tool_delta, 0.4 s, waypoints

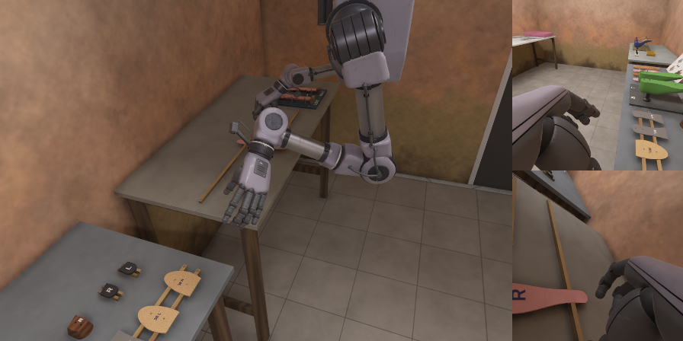R -34 733 1387, -25 96 6, -88 -20 -43, 33, tips 15 14 111, 24 79 112, 5 44 74, -11 40 66, -27 38 59. L -117 575 663, -60 79 -12, -13 5 99, 96, tips 15 12 123, 26 -105 124, 5 -106 125, -16 -106 122, -40 -102 103. Base. Camera 1628, -5 58 81, 100 9 0

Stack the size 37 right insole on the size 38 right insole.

R555516527513526450499t500500500i500500500m500500500r500500500l500500499 L500500500 B500500500
